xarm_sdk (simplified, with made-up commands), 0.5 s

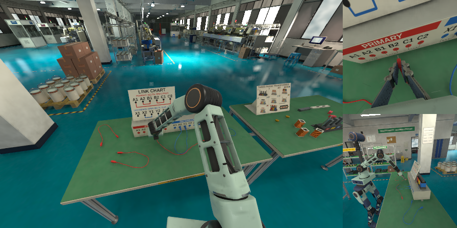R 601 322 66, 52 16 -84, 29 -96 -1, 12. Base. Camera 6 143 752, 79 7 -61, 9 -100 0
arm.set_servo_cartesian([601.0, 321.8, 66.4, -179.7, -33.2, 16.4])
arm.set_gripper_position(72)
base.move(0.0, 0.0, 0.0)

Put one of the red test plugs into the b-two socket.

arm.set_servo_cartesian([620.9, 329.1, 66.8, -179.6, -33.2, 16.4])
arm.set_gripper_position(0)
